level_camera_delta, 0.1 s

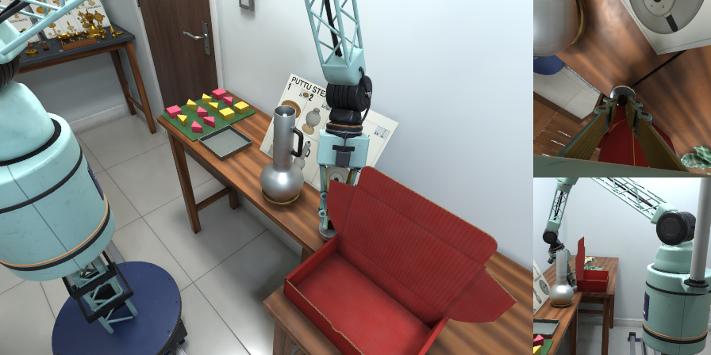R 184 669 551, -5 90 -42, 99 0 -13, 20. Camera 744, 1 68 73, 100 -1 0

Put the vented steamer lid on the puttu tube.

R497468520500502500491
